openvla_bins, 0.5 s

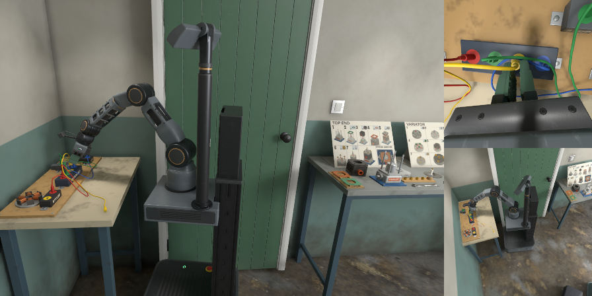R -739 62 1380, -51 86 10, -36 -32 88, 10. Base. Camera 631, 5 -95 -32

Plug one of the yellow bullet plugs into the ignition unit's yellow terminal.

128 137 130 128 129 126 0 128 128 128
